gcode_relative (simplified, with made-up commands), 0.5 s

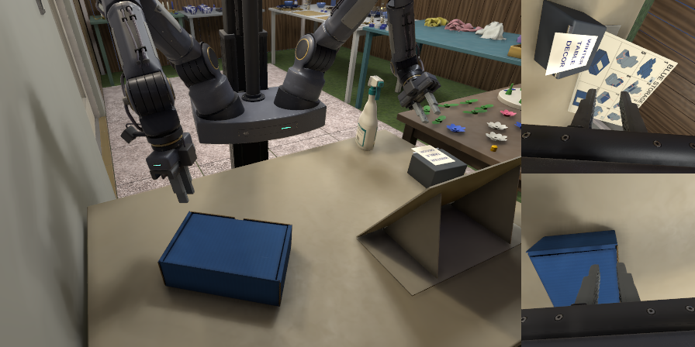R 527 -292 770, 7 13 -99, -88 47 0, 21. L 394 429 802, 90 -14 -42, 44 37 82, 30. Base. Camera 1107 -272 1186, -81 21 -55, 26 96 -2

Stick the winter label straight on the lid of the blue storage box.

T2 G91 G1 X-32.0 Y0.9 Z-84.6 A16.3 B-4.5 C-11.1 S30.1
